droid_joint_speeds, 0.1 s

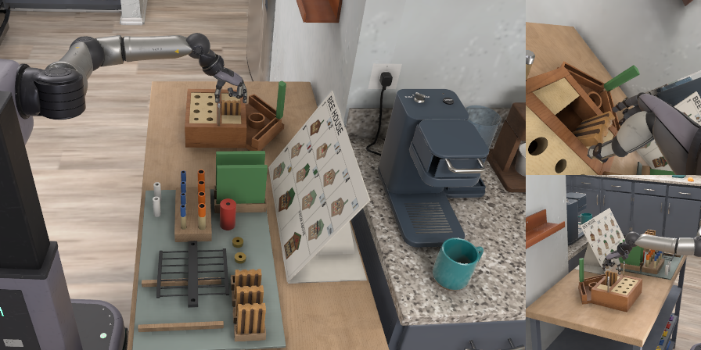R joints 78 -8 -93 90 95 -55 7, 429 -531 943, -5 -1 -100, 6 -100 0, 46, tips 13 -1 104, 13 79 105, 5 37 61, -8 34 55. Torso joints 800. Base. Camera -1024 -564 1897, 76 -4 -65, 0 -100 6

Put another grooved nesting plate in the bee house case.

[0.34, -0.02, -0.07, 0.48, -0.04, -0.13, -0.58, 0.43, 0.000, 0.000, 0.000, 0.000, 0.000, 0.000, 0.000, 0.000, 0.000, 0.000, 0.000, 0.000, -0.001, 0.000, 0.000, 0.00]
